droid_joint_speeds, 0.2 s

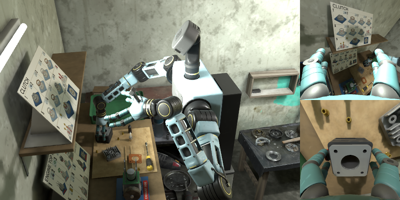R joints 50 52 -79 65 76 -61 -58, 482 -397 61, 0 0 -100, 31 95 0, 103, tips 19 -60 131, 19 60 131, -19 60 131, -19 -60 131. L joints 11 70 41 143 -80 68 -58, 385 203 640, 74 -59 -32, -54 -81 23, 112, tips 19 66 131, 19 -66 131, -19 -66 131, -19 66 131. Torso joints 866. Base. Camera 399 1167 1305, -11 -83 -55, -99 16 -3

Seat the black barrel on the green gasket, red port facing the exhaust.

[0.00, 0.00, 0.00, 0.00, 0.00, 0.00, 0.00, 0.13, 0.000, 0.023, 0.000, 0.000, -0.019, 0.000, 0.000, -0.019, 0.000, 0.000, 0.018, 0.000, 0.00, 0.00, 0.00, 0.00, 0.00, 0.00, 0.00, 0.00, 0.000, 0.000, 0.000, 0.000, 0.000, 0.000, 0.000, 0.000, 0.000, 0.000, 0.000, 0.000, 0.000, 0.000, 0.000, 0.00]
